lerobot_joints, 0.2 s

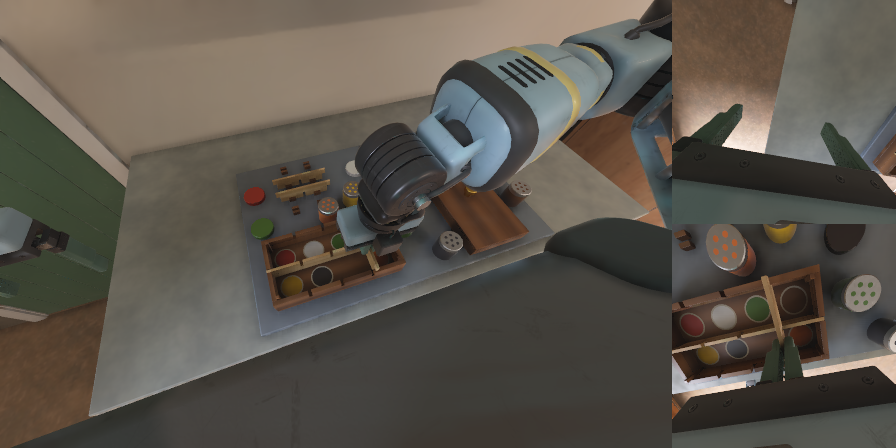R joints 132 39 -106 136 -97 78 -82, 366 -139 75, 9 0 -100, -1 -100 0, 4. L joints -3 134 20 116 116 -56 39, 455 337 119, -1 0 -100, 0 -100 0, 110. Torso joints 336. Base. Head -19 58. Camera 202 -22 462, 50 -17 -85, -32 -95 0
{"right_j1.pos": 132.1, "right_j2.pos": 39.4, "right_j3.pos": -106.1, "right_j4.pos": 136.3, "right_j5.pos": -96.7, "right_j6.pos": 78.2, "right_j7.pos": -82.4, "right_grip.pos": 4, "left_j1.pos": -3.2, "left_j2.pos": 134.4, "left_j3.pos": 19.7, "left_j4.pos": 116.1, "left_j5.pos": 116.5, "left_j6.pos": -56.2, "left_j7.pos": 39.2, "left_grip.pos": 100, "t1.pos": 336.1, "forward.pos": 0.0, "left.pos": 0.0, "turn_left.pos": 0.0, "pan.pos": -18.9, "tilt.pos": 58.2}

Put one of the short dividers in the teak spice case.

{"right_j1.pos": 131.5, "right_j2.pos": 39.2, "right_j3.pos": -106.4, "right_j4.pos": 135.4, "right_j5.pos": -96.3, "right_j6.pos": 78.0, "right_j7.pos": -83.2, "right_grip.pos": 0, "left_j1.pos": -3.2, "left_j2.pos": 134.4, "left_j3.pos": 19.7, "left_j4.pos": 116.1, "left_j5.pos": 116.4, "left_j6.pos": -56.2, "left_j7.pos": 39.2, "left_grip.pos": 100, "t1.pos": 336.1, "forward.pos": -0.1, "left.pos": -0.2, "turn_left.pos": 0.0, "pan.pos": -18.9, "tilt.pos": 58.1}
